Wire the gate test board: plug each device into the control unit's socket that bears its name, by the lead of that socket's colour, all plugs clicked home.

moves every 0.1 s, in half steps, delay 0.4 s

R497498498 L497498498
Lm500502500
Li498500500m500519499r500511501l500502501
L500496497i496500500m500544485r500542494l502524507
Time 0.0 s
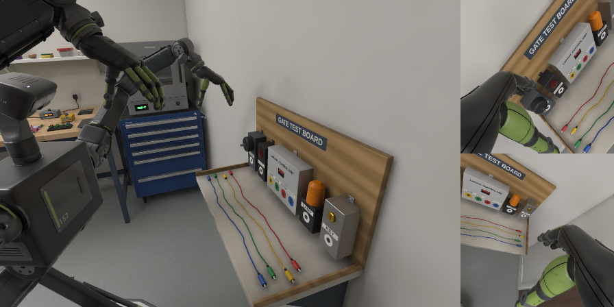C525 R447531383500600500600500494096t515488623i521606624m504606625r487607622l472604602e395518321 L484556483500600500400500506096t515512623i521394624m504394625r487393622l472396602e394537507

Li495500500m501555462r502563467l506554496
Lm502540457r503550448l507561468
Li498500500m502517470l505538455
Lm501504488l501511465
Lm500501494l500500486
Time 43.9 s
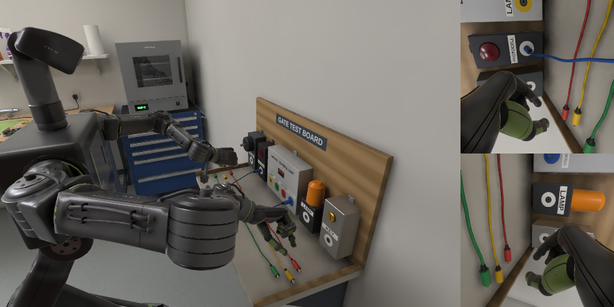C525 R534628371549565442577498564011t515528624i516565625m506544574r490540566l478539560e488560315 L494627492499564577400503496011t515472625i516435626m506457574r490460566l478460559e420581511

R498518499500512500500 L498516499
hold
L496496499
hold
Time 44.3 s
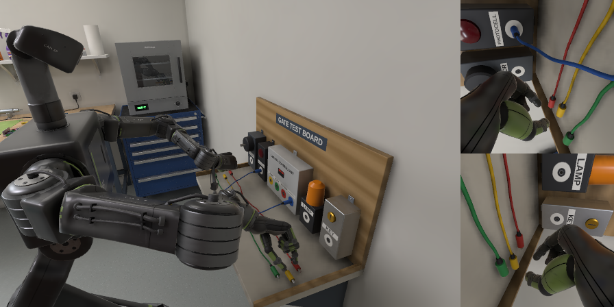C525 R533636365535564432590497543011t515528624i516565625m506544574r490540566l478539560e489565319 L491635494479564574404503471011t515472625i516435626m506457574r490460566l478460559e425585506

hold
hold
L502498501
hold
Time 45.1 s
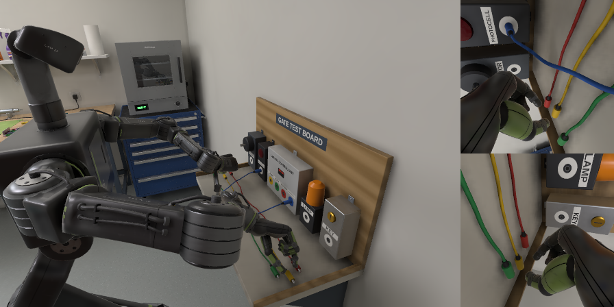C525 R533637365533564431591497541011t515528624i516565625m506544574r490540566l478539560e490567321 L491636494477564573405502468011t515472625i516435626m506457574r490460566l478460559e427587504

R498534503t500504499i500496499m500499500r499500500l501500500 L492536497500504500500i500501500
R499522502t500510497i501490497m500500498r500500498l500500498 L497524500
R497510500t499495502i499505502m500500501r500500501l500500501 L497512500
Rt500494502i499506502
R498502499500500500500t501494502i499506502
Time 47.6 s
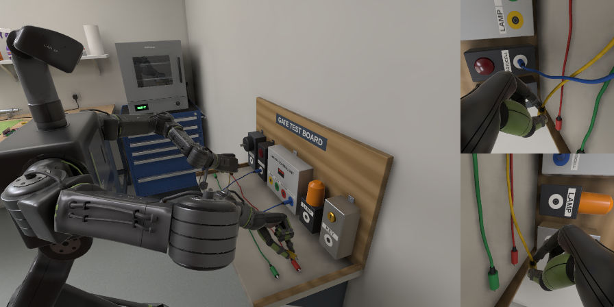C525 R535631374555564446571498571001t514535624i516559626m507544565r490541557l478541552e488561315 L498630485508564577400502509001t514465624i517441626m506456565r490459558l478459552e423581509

R506486529500464500500t503515495i502485495r500502499 L527488463499536502500t503483494i502517494
R506488529500464500500t503518494i502483494 L529488464498536499500t503480493i503519493
R506492529500464500500t503520492i503481492 L526492464498538499500t504478492i504522491r500499500
R503496530500464500500t503523491i504478491 L525496466499538502500t504475490i504524489
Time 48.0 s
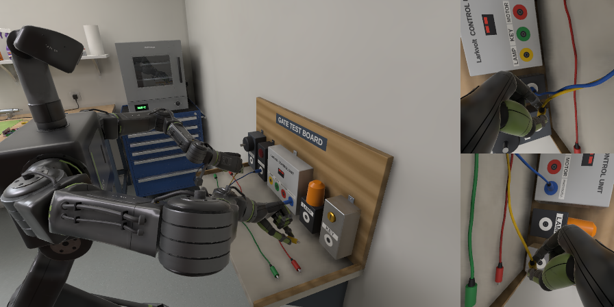C525 R536627381568564463549499587002t514535625i516558626m507545563r490542557l478541551e486559310 L505626476529563572407501536001t515465625i516442626m506455563r490458557l478458551e423578510

R505496531500466500500t504525489i505476489 L527496465499536502500t504473489i504526488
R506498529502464501500t503523491i503478490 L527498465500536500500i503526487e511480495
R507500527502464501500t503515495i503486495m500500499 L526500467500536500500t505474489i502526487
R511504523500464500500t503517494i503484494 L527502473498538499500t506474489
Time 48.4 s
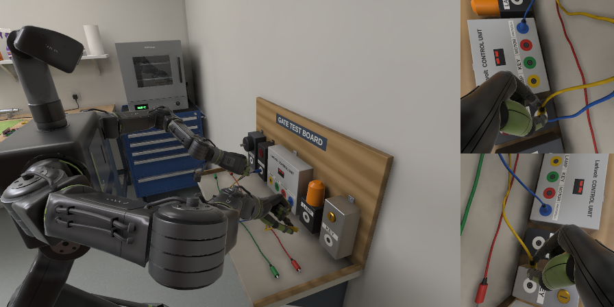C525 R538625389575564482524499597001t515535625i516558626m507545563r490543556l478542551e484558307 L512624467548563561421501561001t515464624i516442626m506455563r490458556l478458551e423576510

R514508522500464500500t503515495i501485495 L527508483497538500500
R520516517499464502500i501486495 L525516496499536502500
R522522511499466502500t502513496i501487495 L523518506500534500500
R512514504500480500500 L514512508498522499500t507477490i504522490
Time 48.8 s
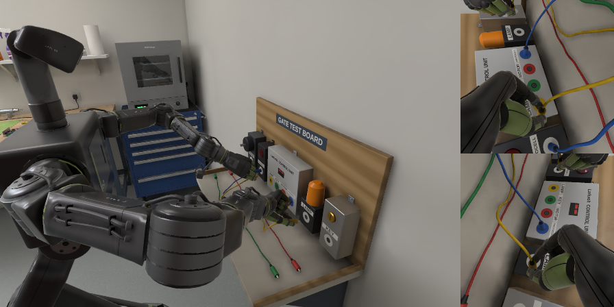C525 R540625396577564503497499600001t515536624i517558626m507545563r490543556l478542551e484556307 L519624459562564546440500580000t513464624i517442626m506455563r490457556l478458551e425572509

Lt506484495i502515495m500499499r500500499
Lt505487496i502511496
hold
Lt501487496i502513496
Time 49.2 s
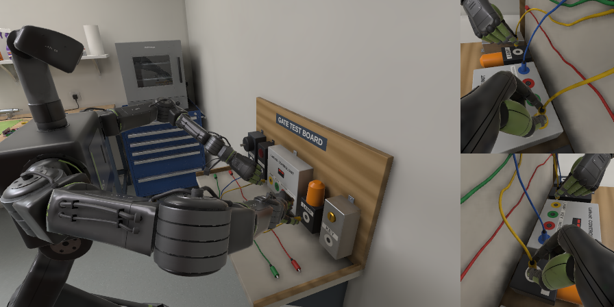C525 R545628401573564522471500596002t515535624i516559626m507545562r490543556l478542551e486557310 L526628457571564528465499594000t513464624i517442626m506455563r490457556l478458551e428566508

hold
R499498502 L497500500
R499498502
hold
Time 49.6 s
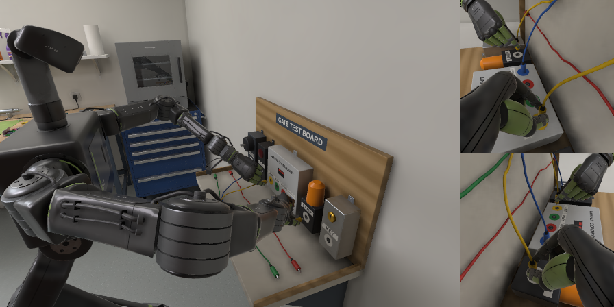C525 R545629401573564524468500595002t515535625i516558626m507545562r490543556l478542551e486558310 L527628457573564525468500595002t517465625i516441626m506454562r490457556l478458551e428564507

hold
R503496502500496500500 L503496502502508497500
R509496504500492500500 L511494505502516494500
R512496504 L514494505501512496500t500487495i502513495
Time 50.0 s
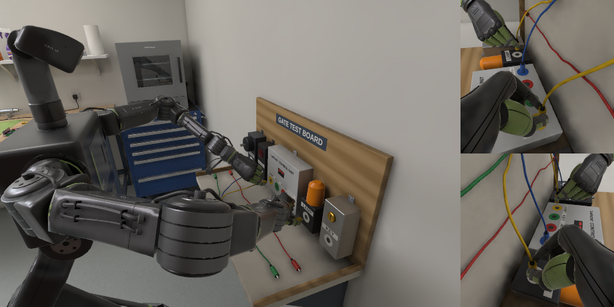C525 R545629401573564524468500595002t515535625i516558626m507545562r490543556l478542551e486558310 L527628457573564525468500595002t517465625i516441626m506454562r490457556l478458551e428565507

R512496504 L513496507
R513496502 L513498507
R513496502 L513496509
R512498501t501517494i503485495 L511496508t500484495i503515494
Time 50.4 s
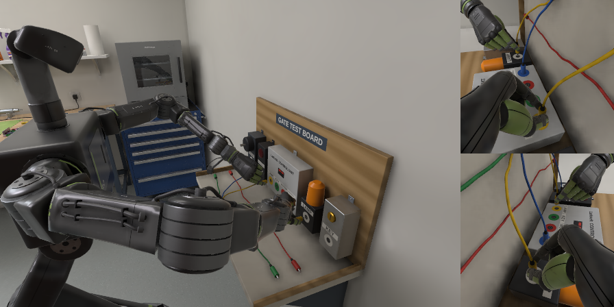C525 R546629401572564526465500594002t515535625i516558626m507545562r490543556l478542551e486557312 L528628457575562521473500596002t517465625i516441626m506454562r490457556l478458551e429562506

R509498501t500519493i503482493 Lt500482494i503518493
Rt501522492i504480492 Lt500480493i504520492
Rt501524490i504477490 Lt500477491i504523490
Rt501526489i503474488 Lt500475490i503525489
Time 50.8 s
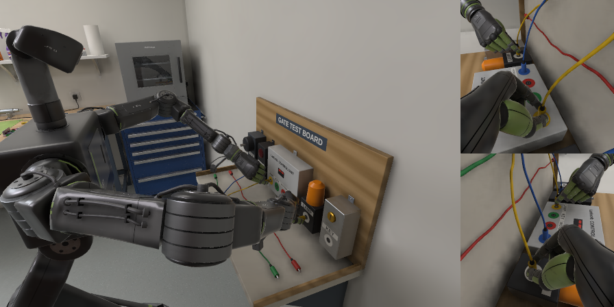C525 R549628402572564527464500593002t516535625i516558626m507545562r490543556l478542551e487557314 L530628458576562519476500597002t517465624i516442626m506454562r490457556l478458551e431559504

Rt501526488i501473487 Lt500474489i501527487
Rt502526489i504473488 Li504526488
Lt502474489
R510498500 L509498509
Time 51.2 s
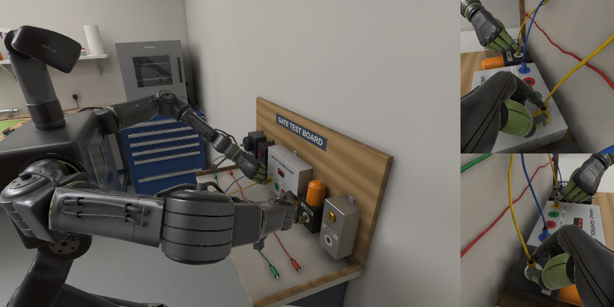C525 R549628402572564527465500594001t516536624i519559626m507545562r490543556l478542551e487557314 L531628459576562519476500597001t517464624i520442626m506454562r490457556l478458551e432559503

R517498500 L513498512
R522498501 L518498516
R526498501 L522498518
R524500500 L522500518
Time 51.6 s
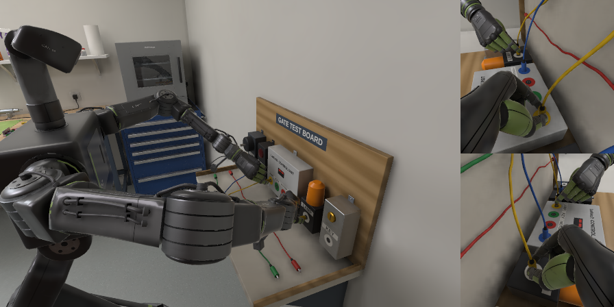C525 R549629402572564527465500594000t516536624i517559626m507545562r490543556l478542551e487557314 L531628458576562519476500597001t516464624i516442625m506454562r490457556l478458551e432559503

hold
hold
R512498501 L516502509
R505498504 L513504507
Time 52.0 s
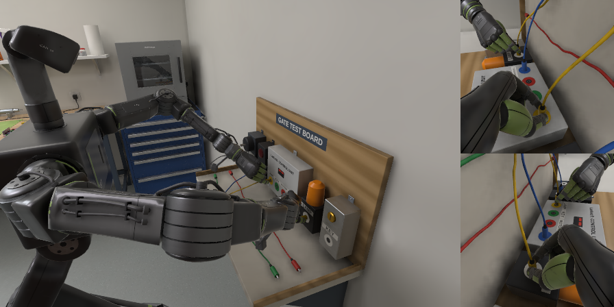C525 R550628402571565528464500593000t516537624i517559626m507545562r490543556l478542551e488558316 L531628459576563518477501597000t517463624i517441626m506454562r490457556l478458551e433558502

L515504511
R508496503 L517502514
hold
L517498514
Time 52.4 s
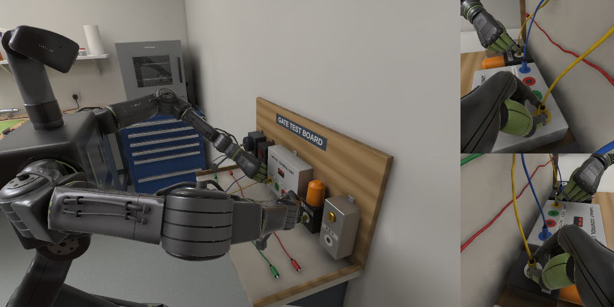C525 R550628402571565527464500593000t516537624i517559626m507545562r490543556l478542551e488558316 L531628459576563518476500597000t517463624i517441626m506454562r490457556l478458551e433558502

hold
hold
hold
hold
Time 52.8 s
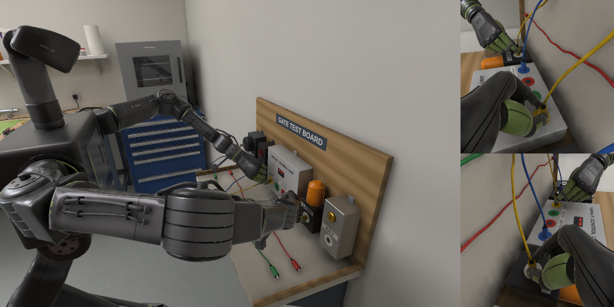C525 R550628402571564527464500593000t516536624i517558626m507545562r490543556l478542551e488557316 L531628459576563518476500597000t518463624i517441626m506454562r490457556l478458551e433558502

R500498500 L502500504
R493498500 L492498497
R493496500 L492498497
Lt502477491i504524490
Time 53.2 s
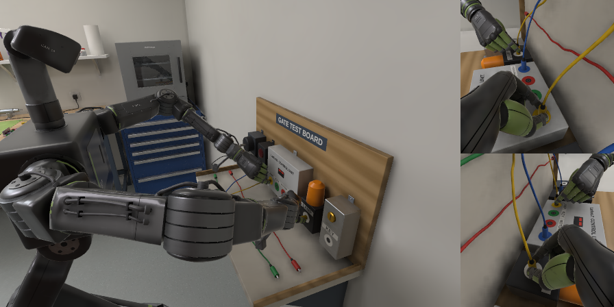C525 R550628402571565527464500593000t516536624i517558626m507545562r490543556l478542551e488557316 L532628459576563518476500597000t518463624i516441626m506454562r490457556l478458551e433558502

Lt501480493i503521492
Rt501519493i503479492 Lt501487496i502514495
Rt501516494i502482493 Lt501488496i502513495
Rt501519493i502480492
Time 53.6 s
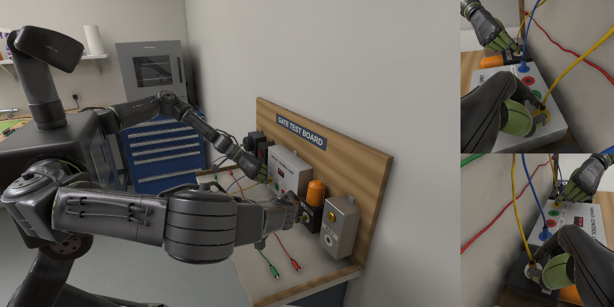C525 R550629402572564527465500594000t515536624i517558626m507545562r490543556l478542551e488557314 L532628459576562519475500597001t516464624i516441626m506454562r490457556l478458551e432559503

Rt502522491i503477490 L494496498
Rt503524490i505475489 L492496497
Rt503527488i505473487 Lt502486495i503515495
Lt502483494i503517494
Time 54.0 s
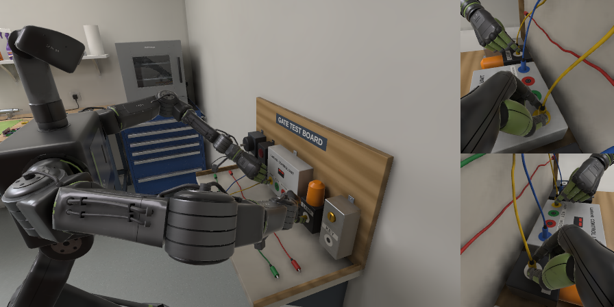C525 R550628402572564527465500594001t515536624i517559626m507545562r490543556l478542551e487557314 L532628459576562520475500597001t516464624i516441626m506454562r490457556l478458551e432560504

Rt504526489 Lt502480493i503520493
Lt503478492i504522491
Rt502514495i502486495 Lt501489496i502511496
Rt499500500i499500500 Lt500501500i499500500
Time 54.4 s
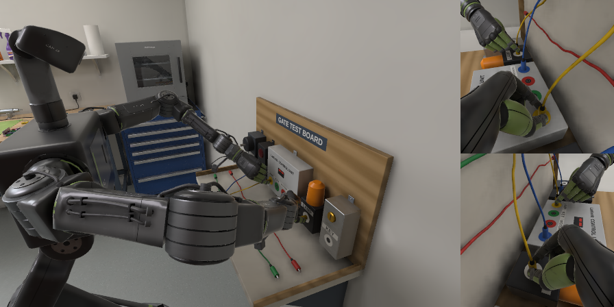C525 R550629402572564527465500594001t514536624i516558626m507545562r490543556l478542551e487557314 L532628459576562520475500597001t516464624i516441626m506454562r490457556l478458551e431560504

Rt500498500i500502500 Lt500503500i495498500
Rt500496500i500504500 Lt501504500i498496500
Rt501495499i500506499m500500502r500499502l500499501 L496498499t501505500i499494499m500501503r500501502l500501501
Rm500499507r500496504l500499504 Lt500504500i499496499r500502506l501503503
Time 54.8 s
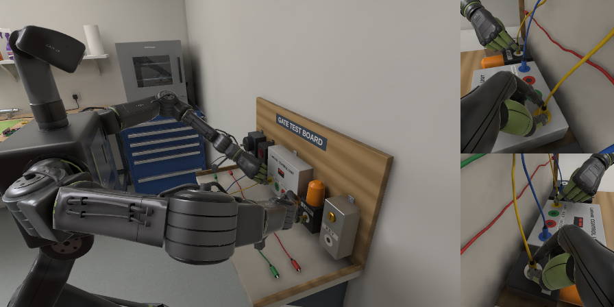C525 R550628402572564527465500594001t514535624i516558626m507545562r490543556l478542551e487557314 L532628459576562520475500597002t516464624i519441626m506454562r490457556l478458551e431560504

Ri499502500m500499505r500499505l500499503 Lt499502500m500501507r500502506l501502505
Rt500499500m500499507r500499503l501499505 Li499500500m500501504r500503504
R492488497500506500500m500500505r499501504l500500503 L491486499500492500500m500501507r500500504l500500502
R481466492500520500500m500500505l500500503 L478464499500480500500m500500505r500499503l500500502
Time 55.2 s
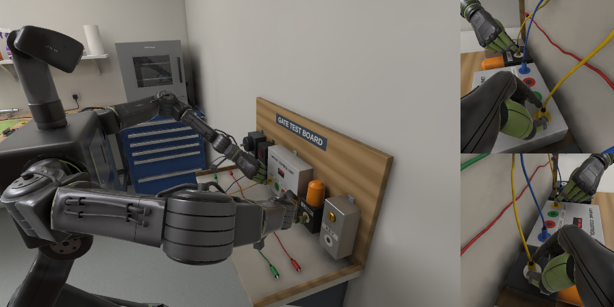C525 R549628402572564527465500594009t515531624i516564626m507545563r490543557l478541552e487557314 L531628458576562520475500597009t516470625i516436626m506455564r490458557l478459552e431560504

R477458488501530498500r500500503l500500502 L466462505500472500500m500500505r500499503
R480472483501534498500m499500502 L463474520500466500500r500500502l500500502
R487488481500536500500r500500502 L468490531500464500500
R491496479500536500500r500500502l501500501 L471498536498464499500l501500502
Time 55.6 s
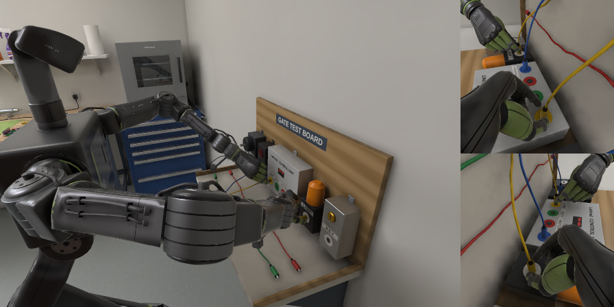C525 R549627402573564524468500595010t515529624i515565626m507544572r490541562l478540557e487556313 L530626458575562523471500596010t515471625i515435626m506457571r490460563l478461556e430560505

R491500479500536500500r500499501e502504504 L471500536498464499500
R491502479500536500500r500499501l501499501e504502508 L470500535500464500500
R490500480501536498500e506512509 L468500534500464500500
R488500479501536498500e505522504 L470500535501464498500
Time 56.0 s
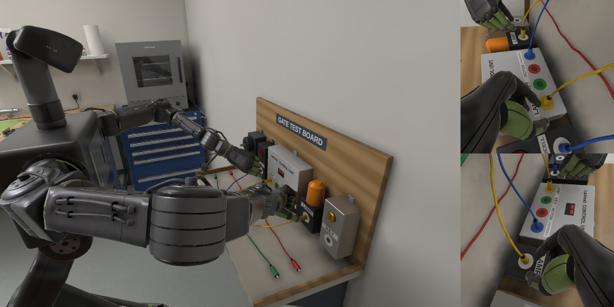C525 R545622397577564505494500600010t515529624i515565626m506544574r490541565l478540559e485552310 L523621464567562541448500585010t515471625i515435626m506457574r490460566l478461558e423568511

R491502479500536500500e507526510 L471502536501462498500t500501500
R494502478498536499500e508516513 L473502537500462500500
R494504478498536499500e511510525 L473504537500464500500
R494506478500536500500e512508528 L472506539500464500500
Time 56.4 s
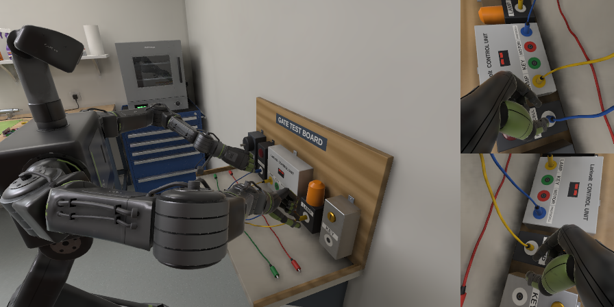C525 R544622392575564485521498598010t515529624i515565626m506544574r490540566l479539560e485554310 L516622473553563557426501568010t515471625i515435626m506457574r490460566l479461559e419573513

R494504478501536498500 L475504538500464500500
R495508476500536500500 L475508538500464500500
R494508478500536500500 L476508540500464500500
R495508479498536499500 L476508540500464500500
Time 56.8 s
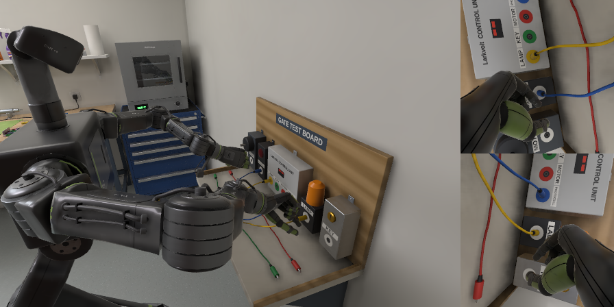C525 R542624386568564465547499588010t515529624i515565626m506544574r490540566l479539560e487558313 L509623482536563569410502544011t515472625i515435626m506457574r490460566l479461559e418576513

R495512479498536499500 L478508538500464500500
R496512478501536498500e509514531 L478510538500462500500
R497514480501536498500e509514531 L479514536500462500500
R498518482500536500500e509516536 L483516534501464498500
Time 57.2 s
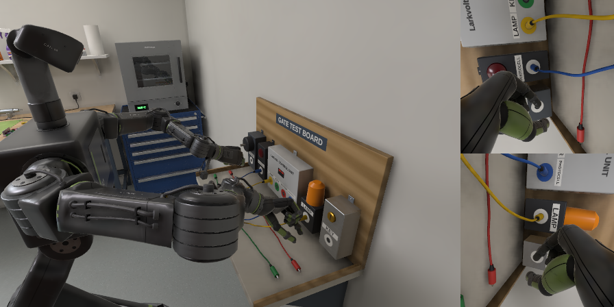C525 R541626381556564448569498572010t515529624i515565626m506544574r490540566l479539560e489560318 L503625491516563576402503518011t515472625i515435626m506457574r490460566l479461559e418579512

R499528484500536500500 L487528525502464501500e523518482
R501536491500536500500 L494536515500464500500e534520470
R500534497500526500500 L499534504500472500500
R498518499500512500500 L500518500
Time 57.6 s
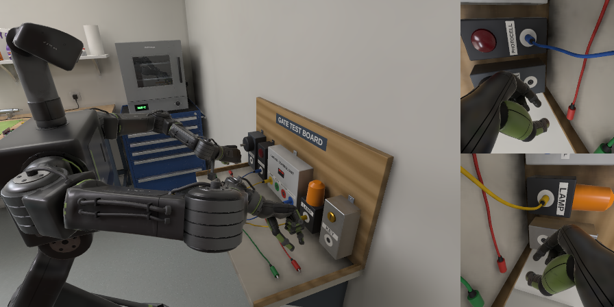C525 R540629376540564435586497551010t515529624i515565626m506544574r490540566l479539560e491563325 L498628500494564577401503490011t515472625i515435626m506457574r490460566l479461559e420581511

hold
L496496499501500498500
hold
hold
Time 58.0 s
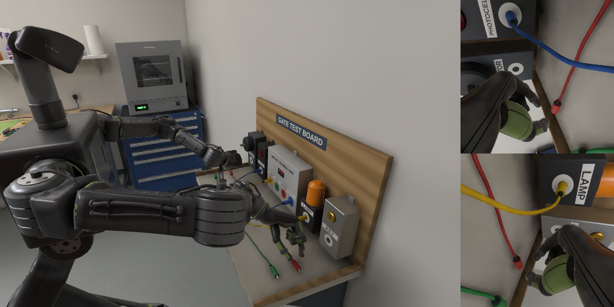C525 R540637374525564428595498530010t515529624i515565626m506544574r490540566l479539560e492569333 L496636502477564573405502468011t515472625i515435626m506457574r490460566l479461559e425586506

L500498500
hold
R500498497 L503496500
L503496500
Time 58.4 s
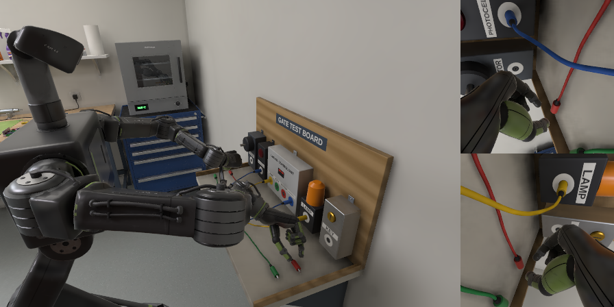C525 R539636374525564428595497530010t515529624i515565626m506544574r490540566l479539560e492570333 L496636502477564573405503468011t515472625i515435626m506457574r490460566l479461559e425586505

hold
hold
R497516500500498500500 L500518497500502500500
R496534502500496500500 L501536496
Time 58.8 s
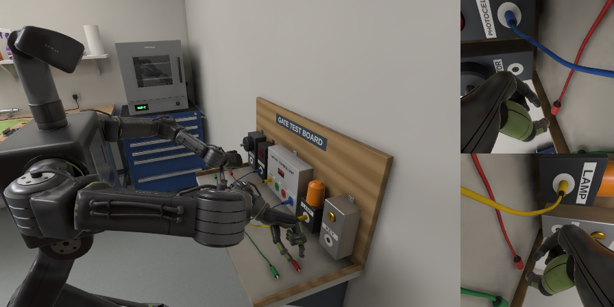C525 R540637374525564428595498530010t515529624i515565626m506544574r490540566l479539560e492570333 L496636503477564573405503468011t515472625i515435626m506457574r490460566l479461559e426586505

R496536502 L500536497500502500500
R499524502 L500524497
R498512499 L498510499
hold
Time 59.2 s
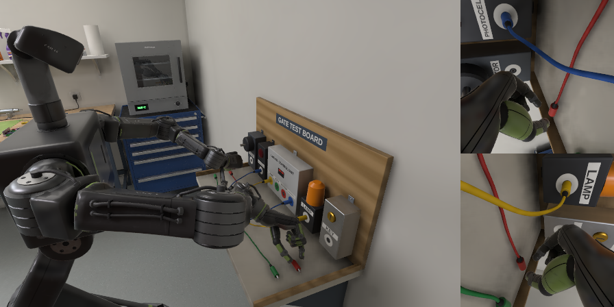C525 R540639374525564428595498531010t515529624i515565626m506544574r490540566l479539560e492571333 L497639502477564573405503468011t515472625i515435626m506457574r490460566l479461559e426587505

R497500498500498500500t501499501i500501500 L497500500
Rt501503501i501493500 Lt501494500i501506500
R498500499500500500500t501504501
Rt501505500i501492499 Lt501494500i501506500
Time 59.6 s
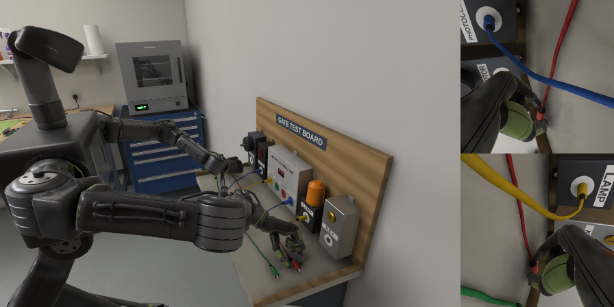C525 R540644374526564428595497532010t514529624i515565626m506544574r490540566l479539560e492574335 L497643502478564574405503469011t514472624i515435626m506457574r490460566l479461559e426590504

Rt501507499i501491499 Lt501494500i501507500
Rt501507499i501492499 Lt501495500i501507500
Rt501505499i501493498 Lt501495498i501507497
Rt502514495i503484493m500500498r500500498l500500498 Lt502485494i503516493m500500498r500500498l500500498
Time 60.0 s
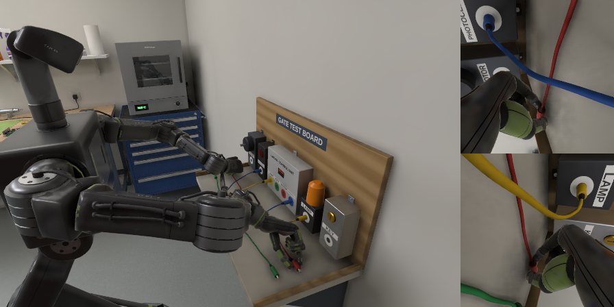C525 R540644374526564428595497532006t514531625i515561626m506544574r490540566l479539560e492574335 L497643502478564574405503469005t514467625i515439626m506457574r490460566l479461559e426590504

Rt503524490i505475488m501500497r500500497 Lt503475490i505525488m500500497r500500497
R496496499500498500500t504527488i506472486r500500497l501500497 L497496498499502502500t503473488i505527487m500500497l501500497
R493474503500486500500m500500497r500500497 L497476498503514507500m500500497r500500497
R493450507500472500500t503523491i505475489m500500497r500500497l501501497 L498452499506526512500t503477491i504524490m500500497r500500497l501499497
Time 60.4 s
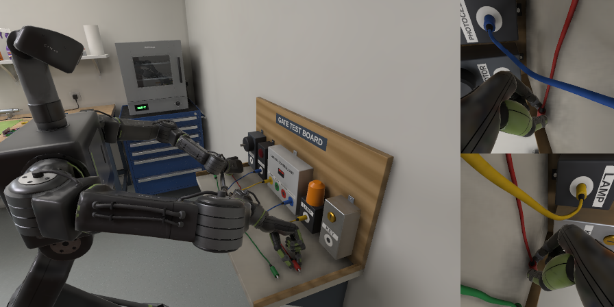C525 R540644374527564428595497532002t514534625i516559627m506544574r490540566l479539560e492574335 L497643502478564574405503469002t514466625i516441626m506457574r490460566l479461559e426590503

R489448522500466500500t502515495i503483494m500500497r500500497e500456473 L500450497507532515500t502486495i502517494m500500497r500500497
R486462539499466502500t502512496i503486495m500500497r500500497l500500498 L501462496508532516500t503489496i501514495m500500497r500500497l500500498e489464519
R485470551499466502500m500500497r500501497l500500498 L504470498508532516500m500500497r500500497l500500498
R489472556500466500500i502486495m500500497l500500498 L508470499507532515500t503487496m500500497l500500498
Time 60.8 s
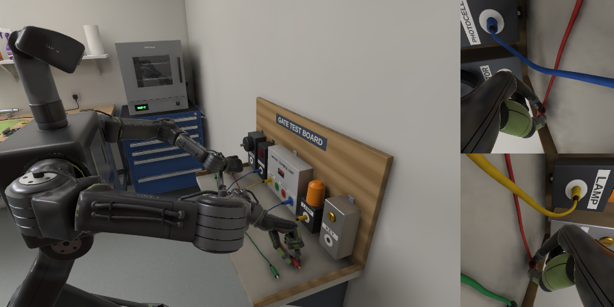C525 R540640375532564430592497539000t514535624i516558626m506544570r490540562l479539556e492573333 L497640502481562576403500476000t514464624i517442626m507456570r490460562l479461556e425588505

R487480552500466500500m500500497r500501498l500501498 L504480498507532517500t502487496i502513495m500500497r500499498l500499498
R487476552500466500500 L504476498508532516500m500500497
R485476551500466500500m500501498r500501498l500501499 L504478498507532515500m500499498
R485478551502466501500 L505480496507532515500r499499499l500499499
